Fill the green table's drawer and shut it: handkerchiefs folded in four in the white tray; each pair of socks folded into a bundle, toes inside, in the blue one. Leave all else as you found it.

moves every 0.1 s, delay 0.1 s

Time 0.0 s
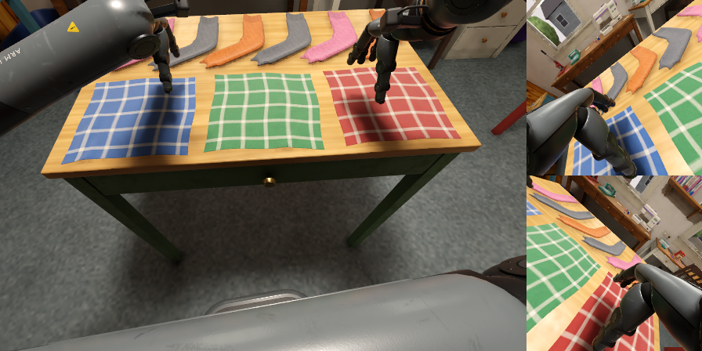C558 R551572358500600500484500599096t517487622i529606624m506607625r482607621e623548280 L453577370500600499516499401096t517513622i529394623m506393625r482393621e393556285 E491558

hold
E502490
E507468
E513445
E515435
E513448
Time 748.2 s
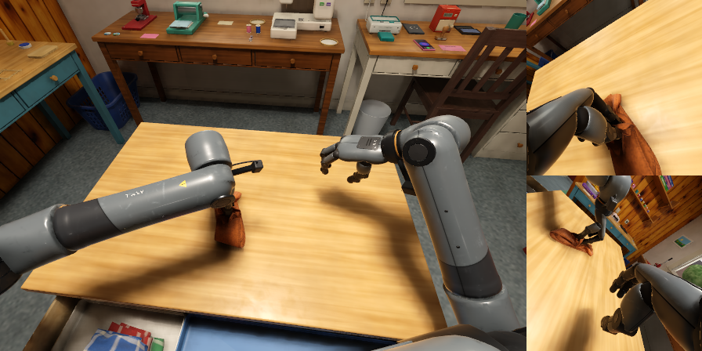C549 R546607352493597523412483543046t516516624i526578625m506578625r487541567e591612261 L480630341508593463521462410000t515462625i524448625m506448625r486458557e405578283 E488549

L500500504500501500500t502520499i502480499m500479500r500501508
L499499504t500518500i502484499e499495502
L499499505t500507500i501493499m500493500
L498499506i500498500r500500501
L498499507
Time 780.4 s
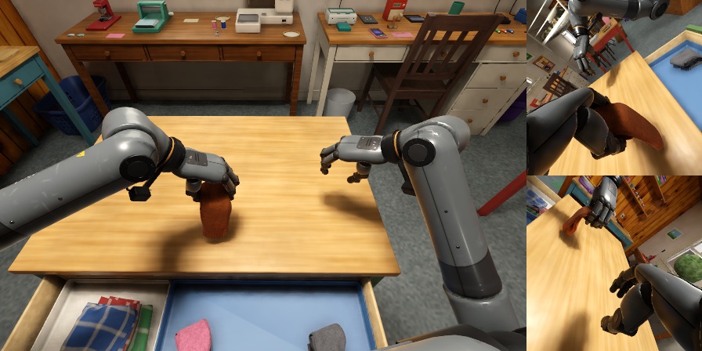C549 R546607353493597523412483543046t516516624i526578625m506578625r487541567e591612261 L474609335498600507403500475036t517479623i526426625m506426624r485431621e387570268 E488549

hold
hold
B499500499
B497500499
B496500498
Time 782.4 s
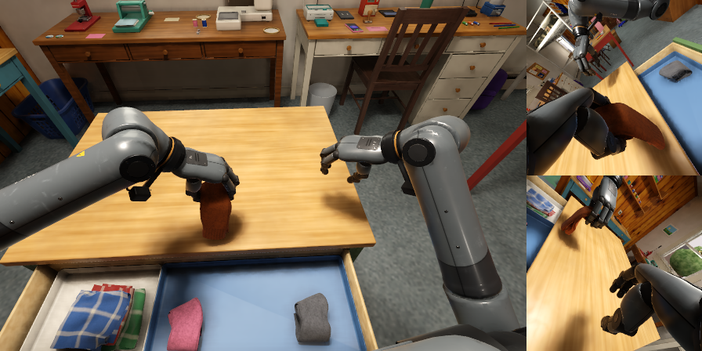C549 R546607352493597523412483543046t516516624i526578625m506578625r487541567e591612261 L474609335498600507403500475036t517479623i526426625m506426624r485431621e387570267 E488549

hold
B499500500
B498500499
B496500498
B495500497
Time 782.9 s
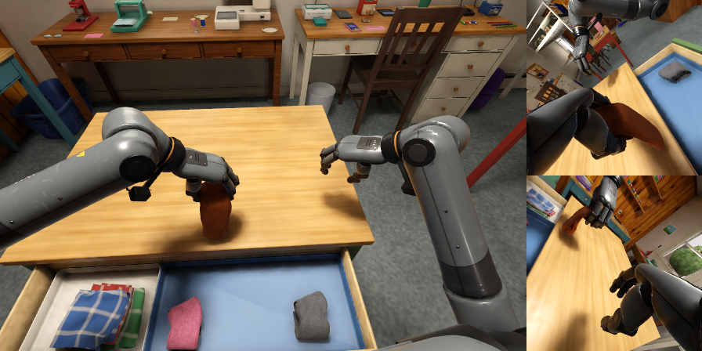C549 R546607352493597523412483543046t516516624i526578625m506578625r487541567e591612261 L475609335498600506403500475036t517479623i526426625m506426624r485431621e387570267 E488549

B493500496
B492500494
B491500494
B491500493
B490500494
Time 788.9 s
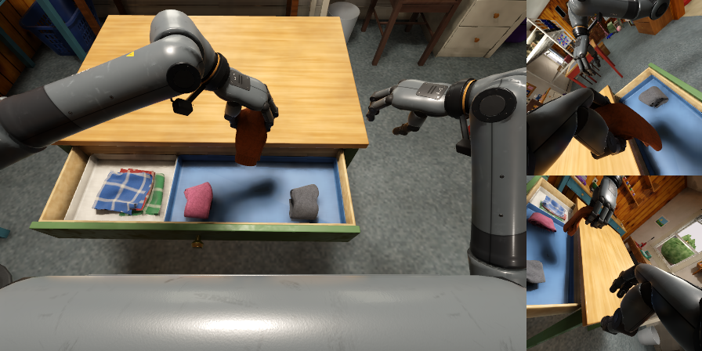C562 R569604345497597524422483560046t516516624i526578625m506578625r487541567e595609246 L495606343500600507400500495036t517479623i526426625m506426624r485431621e396567294 E500562

L500501495501500500500
L499502491
L498503488502499500500
L498504487503499500500
L498505487
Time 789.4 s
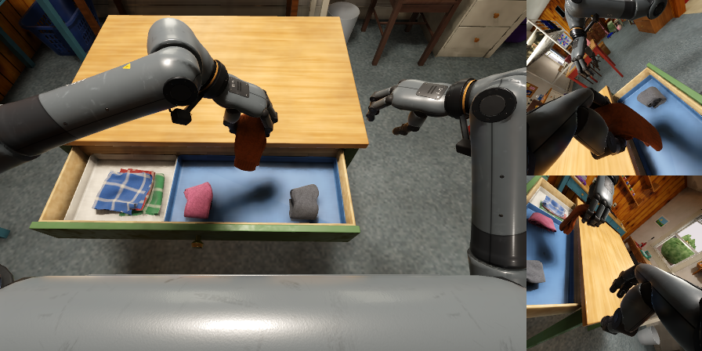C562 R569604345497597524422483560046t516516624i526578625m506578625r487541567e595609246 L495607338499600510400500494036t517479623i526426625m506426624r485431621e393568290 E500562

L498506488502499500500
L499507490503499500500
L499508492503499500500
L499509496504500500500
L500511498505500501500
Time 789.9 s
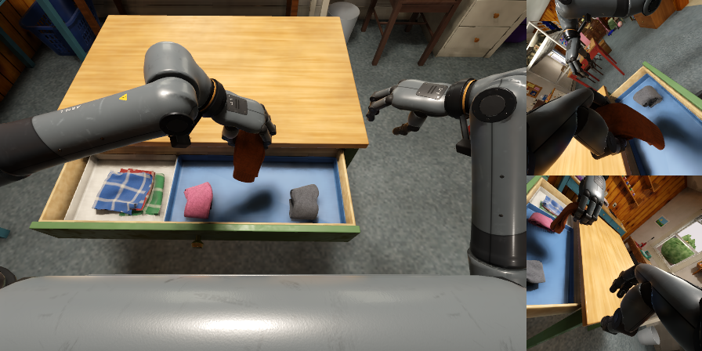C562 R569604345497597524422483560046t516516624i526578625m506578625r487541567e595609247 L494610334499599514400500493036t517479623i526426625m506426624r485431621e391569287 E500562

L500513498505500501500
L501516498505500500500
L500518499506500500500
L500519499506500500500
L500519499506500500500
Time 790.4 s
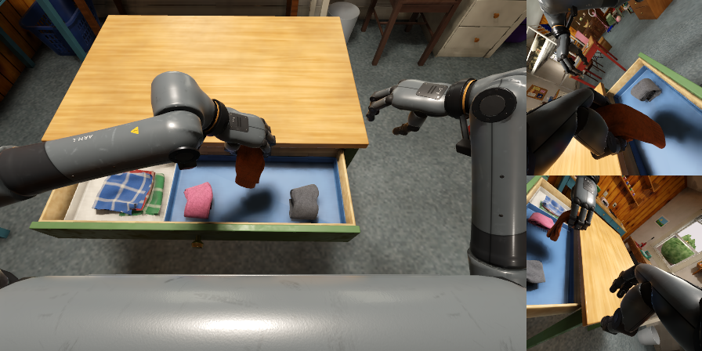C562 R569604345497597524422483560046t516516624i526578625m506578625r487541567e595609246 L494619333498597524400500493036t517479623i526426625m506426624r485431621e390573283 E500562

L500520499506500501500
L500520499506500501500
L500519498506500500500
L500518498505500500500
L500518497504500500500
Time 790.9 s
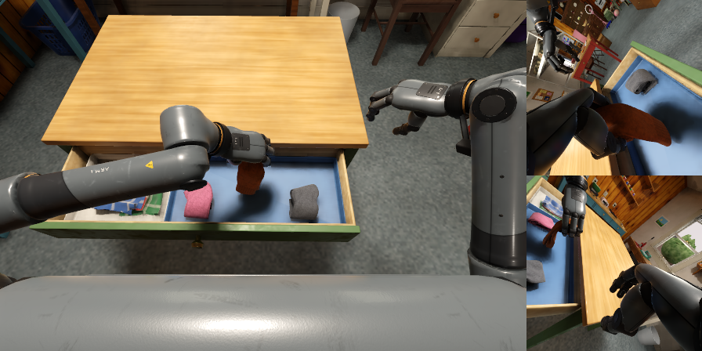C562 R569604345497597524422483560046t516516624i526578625m506578625r487541567e595609246 L494629333497594534400500493036t517479623i526426625m506426624r485431621e391580278 E500562

L500517497503500500500
L500517495503500500500
L500516495503500500500
L500515495503500500500
L500513494501500500500
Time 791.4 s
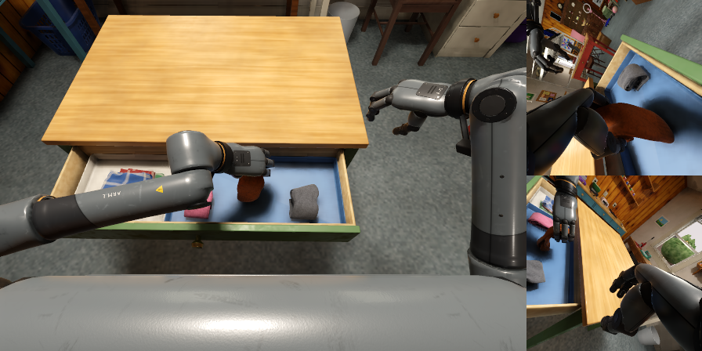C562 R569604345497597524422483560046t516516624i526578625m506578625r487541567e595609246 L494638331497592540400500493036t517479623i526426625m506426624r485431621e392585273 E500562

L500512493498500500500
L500510493497500500500
L500510492497500500500
L499509492498500500500
L499508492498500500500
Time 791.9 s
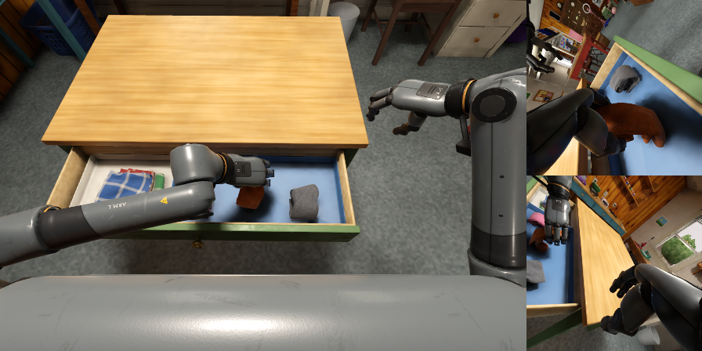C562 R569604345497597524422483560046t516516624i526578625m506578625r487541567e595609246 L494645327497593537400500493036t517479623i526426625m506426624r485431621e392588269 E500562

L500507493498500500500
L500506493498500500500
hold
hold
hold
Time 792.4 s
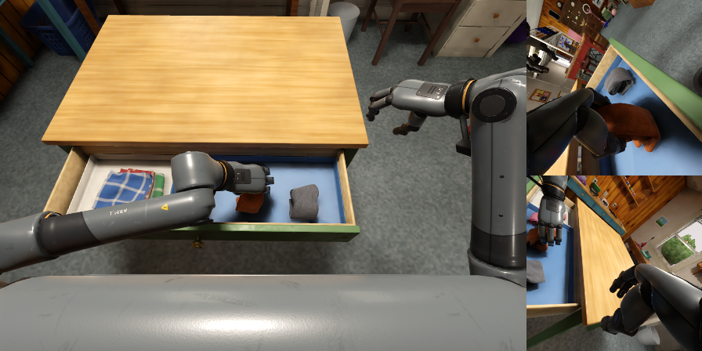C562 R569604345497597524422483560046t516516624i526578625m506578625r487541567e595609246 L494647324497594534400500493036t517479623i526426625m506426624r485431621e392589268 E500562

hold
L500502498498500500500
L500503497495500499500
L500505496493500499500
L500506496492500500500
L500506495491500500500
L500506495490500499500
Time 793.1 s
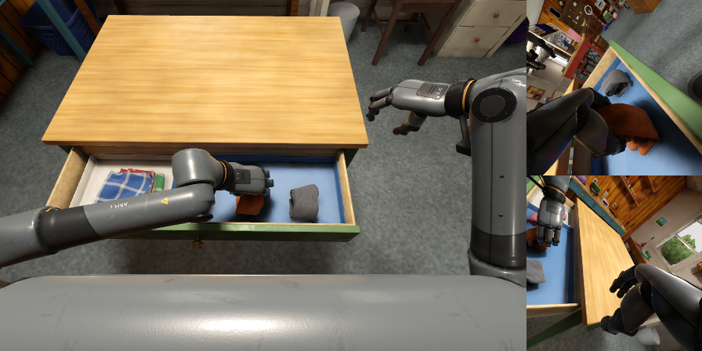C562 R569604345497597524422483560046t516516624i526578625m506578625r487541567e595609246 L494650322498597524400500493036t517479623i526426625m506426624r485431621e392587271 E500562

L500507496490500499500
L500507497490500499500
L500507497490500499500
L499507497491500499500
L500505498492500500500
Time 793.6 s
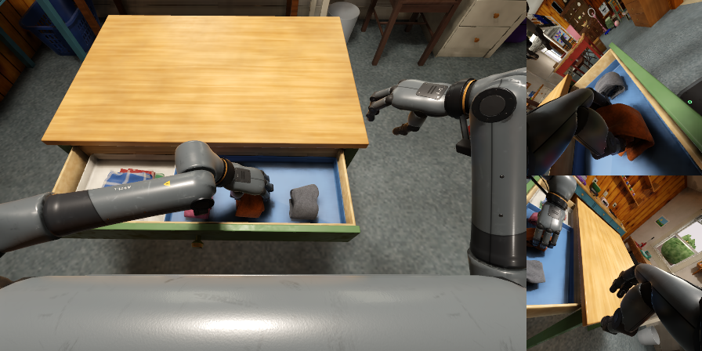C562 R569604345497597524422483560046t516516624i526578625m506578625r487541567e595609246 L494653319500600507400500493036t517479623i526426625m506426624r485431621e393585275 E500562

L500504499494500500500
L500502499497500500500
hold
hold
hold
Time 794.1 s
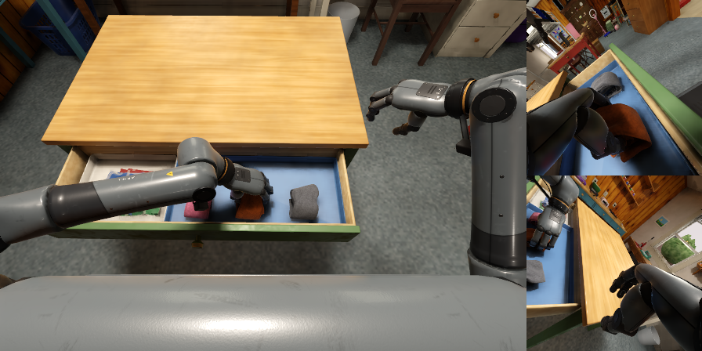C562 R569604345497597524422483560046t516516624i526578625m506578625r487541567e595609246 L494655318500600499400500493036t517479623i526426625m506426624r485431621e394585277 E500562

Lt500503501i500497501m500498501r500497500
Lt500514502i501487502m500487501r499485502
Lt500526501i502477501m500477501r498474501
Lt500525499i502477499m500477500r497471499
Lt500518498m500482499r498479498
Li501493498m500491499
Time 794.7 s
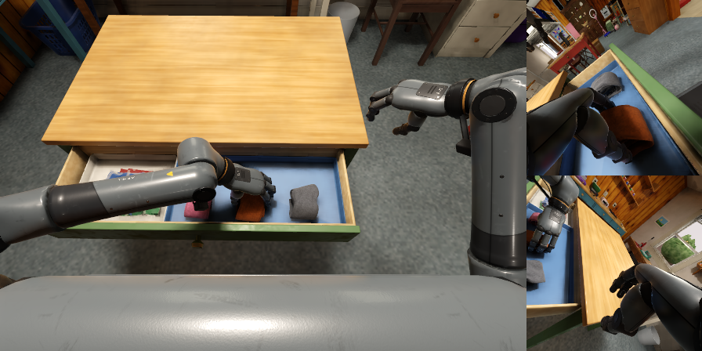C562 R569604345497597524422483560046t516516624i526578625m506578625r487541567e595609246 L494655318500600499400500493080t517501625i528404626m506405626r483407623e394585277 E500562

hold
hold
hold
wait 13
L500498500
L500494500
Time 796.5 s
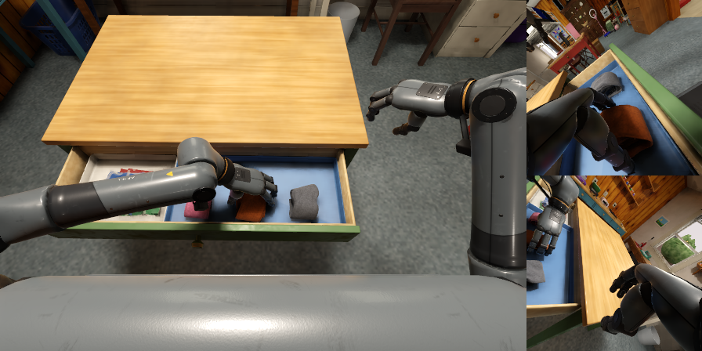C562 R569604345497597524422483560046t516516624i526578625m506578625r487541567e595609246 L494655318500600499400500493096t517510623i529397624m506397625r482396621e394585277 E500562

L500491500
L500489500
L500487500
L500486500
L500485499
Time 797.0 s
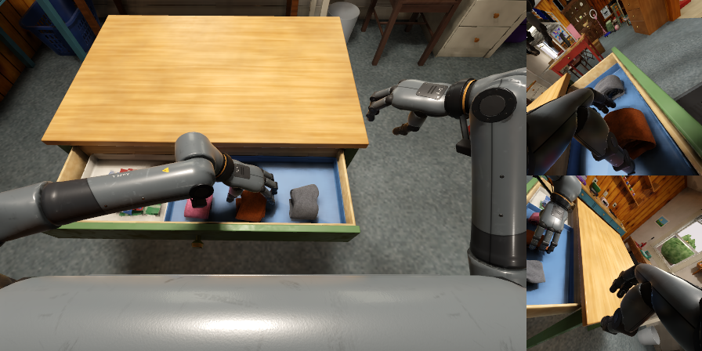C562 R569604345497597524422483560046t516516624i526578625m506578625r487541567e595609246 L494650318500600499400500493096t517510623i529397624m506397625r482396621e393583278 E500562

L500484500
L500483500
L500484499
L500484499
L499484499
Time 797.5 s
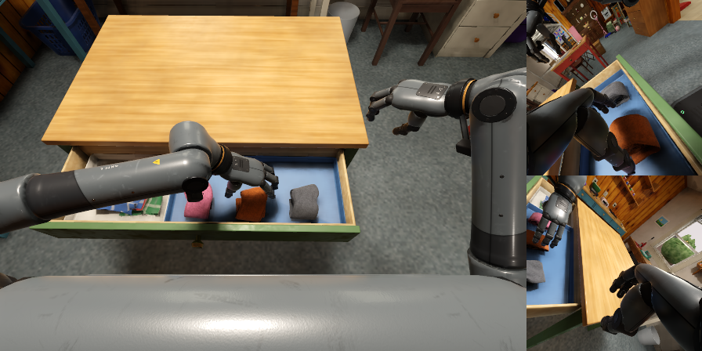C562 R569604345497597524422483560046t516516624i526578625m506578625r487541567e595609246 L494642318500600499400500493096t517510623i529397624m506397625r482396621e391579278 E500562

L499484497
L499484497501500500500
L498485497
L498487497
L499489497
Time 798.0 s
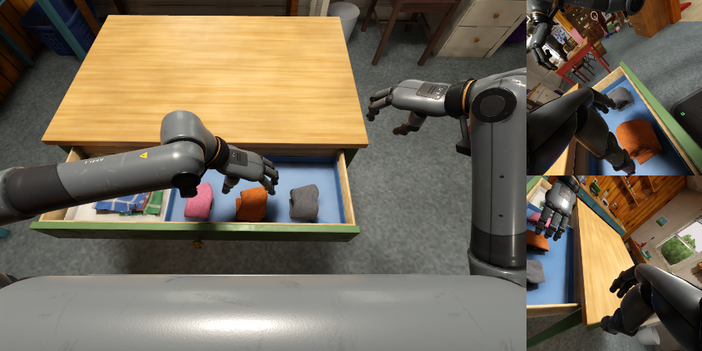C562 R569604345497597524422483560046t516516624i526578625m506578625r487541567e595609246 L493632317500600500400500493096t517510623i529397624m506397625r482396621e389575278 E500562

L499490497
L499493498
hold
hold
hold
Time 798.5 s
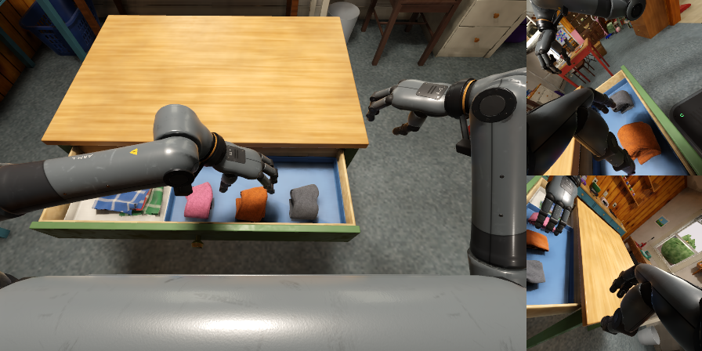C562 R569604345497597524422483560046t516516624i526578625m506578625r487541567e595609247 L493629316500600500400500493096t517510623i529397624m506397625r482396621e388573278 E500562

Le498490505
Le497476512
Le497468516
Le499467516
Le500467515
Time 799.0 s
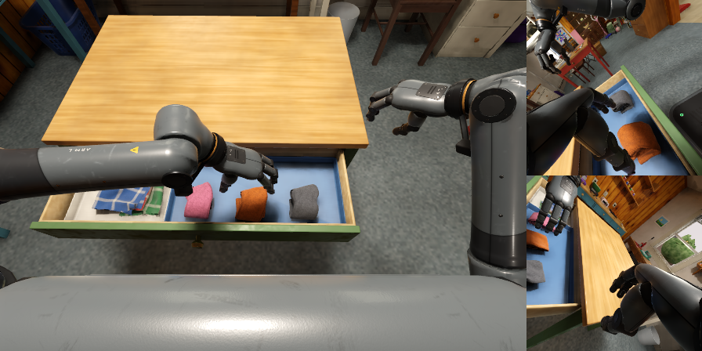C562 R569604345497597524422483560046t516516624i526578625m506578625r487541567e595609246 L493629316500600500400500493096t517510623i529397624m506397625r482396621e387565283 E500562

Le502469514
Le504472513
Le506472513
Le506470512
L501499500e508472512
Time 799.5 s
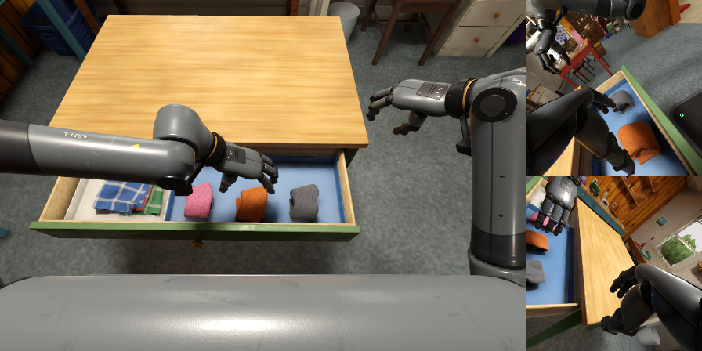C562 R569604345497597524422483560046t516516624i526578625m506578625r487541567e595609247 L493629316500600500400500493096t517510623i529397624m506397625r482396621e388549290 E500562

Le509472512
Le510474511
Le511475510
L500500500500500499500e512477509
Le512478508
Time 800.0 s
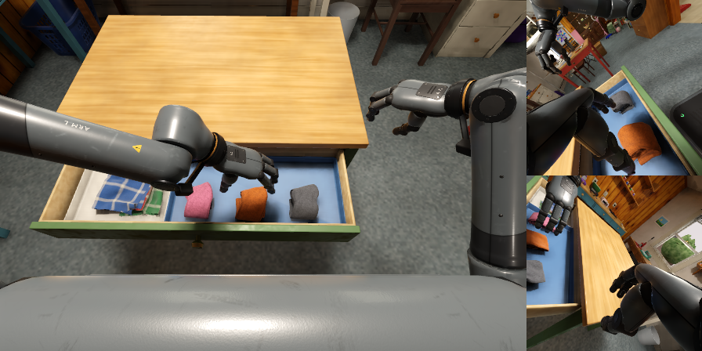C562 R569604345497597524422483560046t516516624i526578625m506578625r487541567e595609246 L493629316500600500400500493096t517510623i529397624m506397625r482396621e394535296 E500562

Le513480508
L501500499e513482508
Le513484507
L500500501500499500500
L498499505502496498500
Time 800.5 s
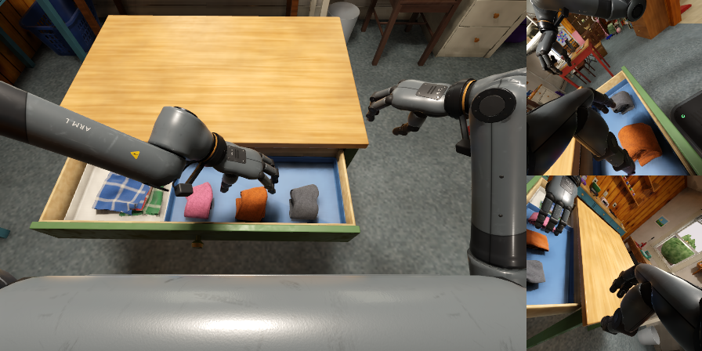C562 R569604345497597524422483560046t516516624i526578625m506578625r487541567e594609246 L493629316500600501400500493096t517510623i529397624m506397625r482396621e400524300 E500562

L496497509504494497500
L493497511505493496500
L493496512505492495500
L493496513506491495500
L493496513507491495500
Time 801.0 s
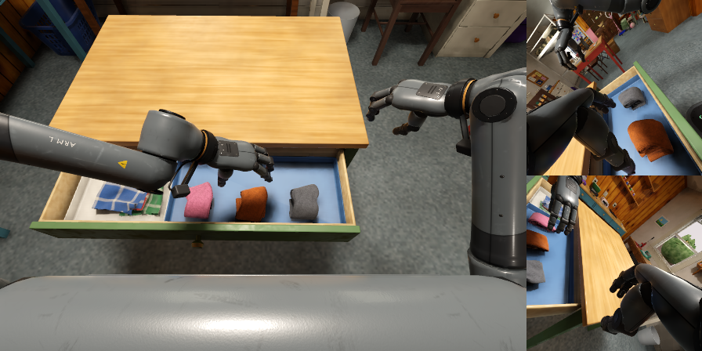C562 R569604345497597524422483560046t516516624i526578625m506578625r487541567e595609246 L491627322506599508402508481096t517510623i529397624m506397625r482396621e392533293 E500562

L491497512507490495500
L490497512507489495500
L489496511507489495500
L489496509508489494500
L489496506509489494500
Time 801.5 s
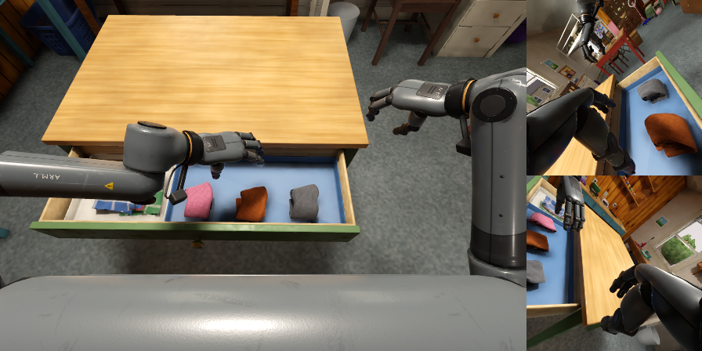C562 R569604345497597524422483560046t516516624i526578625m506578625r487541567e595609246 L485625329513596525410522463096t517510623i529397624m506397625r482396621e381548277 E500562

L489497504509488493500
L488497502509488493500
L486497501509487493500
L485496501509487493500e495517468
L484496500509487493500
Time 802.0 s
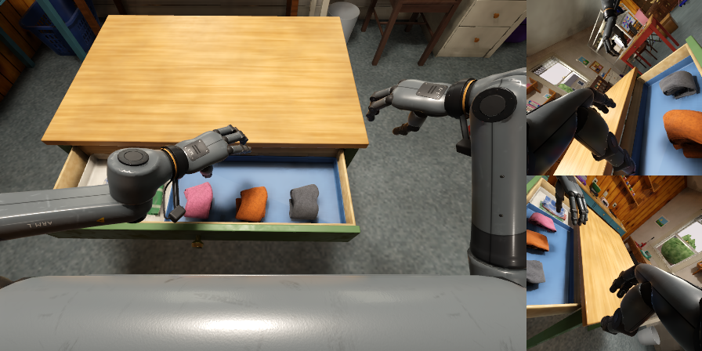C562 R569604345497597524422483560046t516516624i526578625m506578625r487541567e595609247 L478622331516589543424540448096t517510623i529397624m506397625r482396621e376559260 E500562

L483497500509486493500
L481497499509486492500
L480497499510486492500
L480498497510486492500
L480499495510485492500
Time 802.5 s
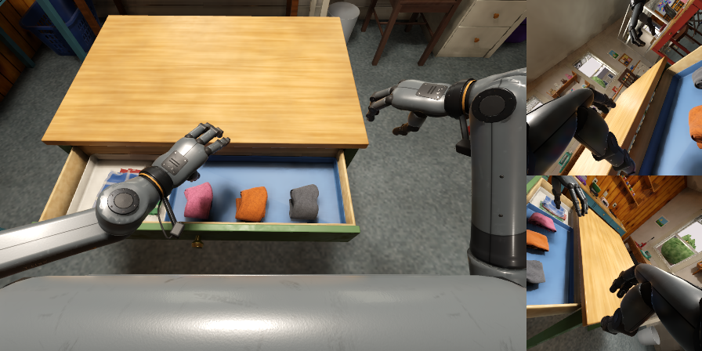C562 R569604345497597524422483560046t516516624i526578625m506578625r487541567e595609246 L467620331514577562446558439096t517510623i529397624m506397625r482396621e376566243 E500562

L479500491510485492500e501503480
L478500485510485492500
L477500479510485492500
L478500474510485492500
L480500471509486493500
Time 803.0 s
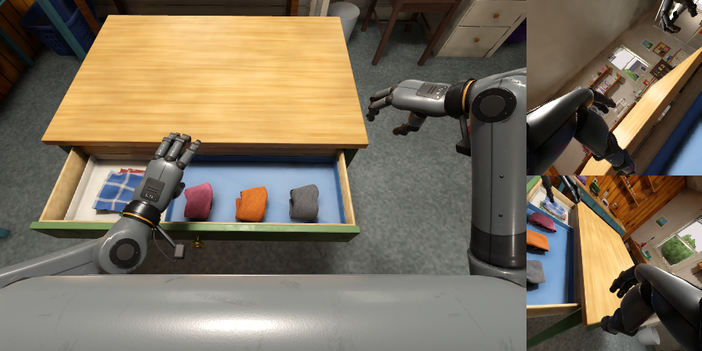C562 R569604345497597524422483560046t516516624i526578625m506578625r487541567e595609246 L456619323506564576470574440096t517510623i529397624m506397625r482396621e377566234 E500562

L482501470506490495500
L484503467503494497500
L487504463
L489504460
L490505460
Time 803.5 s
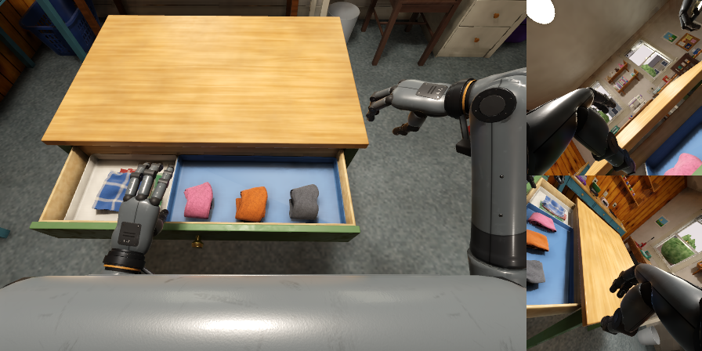C562 R569604345497597524422483560046t516516624i526578625m506578625r487541567e595609246 L447620303500557582483581444096t517510623i529397624m506397625r482396621e376558225 E500562

L492508461
L494513462
L495517465500499500500
L496522468
L498526473
